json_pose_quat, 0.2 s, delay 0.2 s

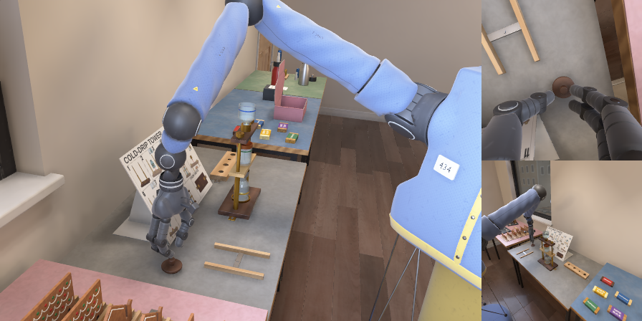R 737 -385 79, -1 0 -100, 90 43 -1, 26, tips 0 -25 176, 15 24 178, -15 24 178. Base. Camera 1035 493 744, -45 -80 -40, -88 47 6
{"arm": {"position": [0.737, -0.385, 0.079], "rotation": [0.005, -0.533, -0.846, 0.001], "gripper": 0.026, "thumb": [0.000, -0.025, 0.176], "index": [0.015, 0.024, 0.178], "middle": [-0.015, 0.024, 0.178]}, "base": [0.000, 0.000, 0.000]}

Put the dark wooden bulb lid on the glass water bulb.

{"arm": {"position": [0.738, -0.384, 0.050], "gripper": 0.022, "thumb": [0.000, -0.021, 0.176], "index": [0.015, 0.020, 0.178], "middle": [-0.015, 0.020, 0.178]}}
